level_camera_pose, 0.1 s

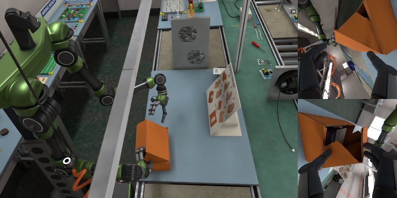R -147 1198 805, 12 37 92, -42 -82 38, 81, tips 0 -49 146, 12 48 147, -12 49 147. L -76 1159 1055, -31 36 -88, 50 85 17, 100, tips 0 59 146, 12 -58 147, -12 -59 147. Base. Camera 1342, -8 69 72, 99 11 0
R463800451512537592458418538081t500500500i500500500m500500500 L481790514469536412550585517100t500500500i500500500m500500500 B500500500

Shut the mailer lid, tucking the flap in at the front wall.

R463800451512537592458418538079m500497500 L492799501457538418555583509100
